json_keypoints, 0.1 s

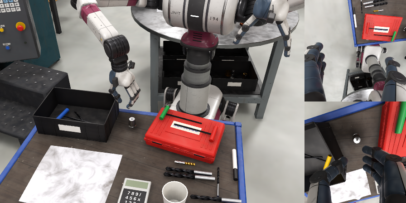R 552 -159 147, 1 8 -100, -1 100 8, 31, tips 0 -25 145, 23 23 146, 0 24 147, -23 24 147. L 491 292 455, 0 0 -100, 0 -100 0, 126, tips 0 76 145, 23 -74 147, 0 -74 147, -23 -74 147. Camera 1378 297 887, -72 -30 -62, -38 93 0
{"right": {"points": [551.3, -168.9, 266.5, 552.4, -184.4, 144.7, 551.7, -133.4, 149.0], "thumb": [0.0, -25.3, 144.9], "index": [23.0, 23.4, 146.4], "middle": [0.0, 23.6, 146.7], "ring": [-23.0, 23.5, 146.8]}, "left": {"points": [490.6, 291.8, 574.5, 490.6, 218.7, 454.6, 490.5, 364.8, 454.5], "thumb": [0.0, 75.7, 144.9], "index": [23.0, -74.1, 146.5], "middle": [0.0, -74.1, 146.5], "ring": [-23.0, -74.1, 146.5]}}

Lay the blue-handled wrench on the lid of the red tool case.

{"right": {"points": [557.0, -218.9, 267.2, 558.0, -237.7, 146.0, 557.8, -186.8, 148.8], "thumb": [0.0, -25.1, 144.9], "index": [23.0, 22.8, 146.4], "middle": [0.0, 22.9, 146.7], "ring": [-23.0, 23.4, 146.8]}, "left": {"points": [490.0, 291.7, 575.0, 490.1, 218.6, 455.0, 490.1, 364.7, 455.0]}}
